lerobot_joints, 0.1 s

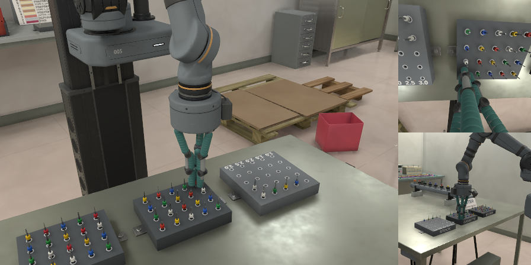R joints 26 -30 51 106 -7 27 -42, 568 -48 42, 0 0 -100, 61 -79 0, 6. Torso joints 795. Camera 1087 -406 484, -73 51 -46, 58 81 -1
{"j1.pos": 26.4, "j2.pos": -29.8, "j3.pos": 50.6, "j4.pos": 106.0, "j5.pos": -6.7, "j6.pos": 27.4, "j7.pos": -41.5, "grip.pos": 4, "t1.pos": 794.5}

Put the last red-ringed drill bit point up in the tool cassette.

{"j1.pos": 26.4, "j2.pos": -29.8, "j3.pos": 50.6, "j4.pos": 105.9, "j5.pos": -6.7, "j6.pos": 27.4, "j7.pos": -41.5, "grip.pos": 13, "t1.pos": 794.5}
